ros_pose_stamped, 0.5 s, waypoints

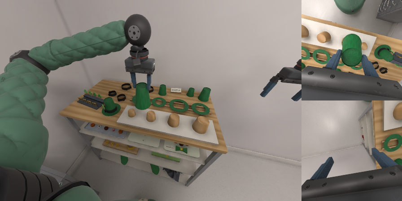R 638 -456 242, 0 0 -100, 0 100 0, 110. L 519 158 273, 0 0 -100, 0 100 0, 57. Base. Head 14 39. Camera 143 19 519, 74 19 -64, 25 -97 0
right_pose: {position: {x: 0.6383, y: -0.4557, z: 0.2422}, orientation: {x: 0.000, y: -1.000, z: 0.000, w: 0.001}}
right_gripper: {position: 0.1100}
left_pose: {position: {x: 0.5194, y: 0.1582, z: 0.2734}, orientation: {x: 0.001, y: -1.000, z: 0.001, w: 0.001}}
left_gripper: {position: 0.0567}
base: {forward: 0.0000, left: 0.0000, turn_left: 0.000}
head: {pan: 0.249, tilt: 0.687}

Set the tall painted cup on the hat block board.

right_pose: {position: {x: 0.6384, y: -0.4562, z: 0.2419}, orientation: {x: 0.000, y: -1.000, z: 0.000, w: 0.001}}
left_pose: {position: {x: 0.5460, y: -0.0081, z: 0.2660}, orientation: {x: 0.001, y: -1.000, z: 0.001, w: 0.000}}
left_gripper: {position: 0.0556}
head: {pan: 0.251, tilt: 0.688}
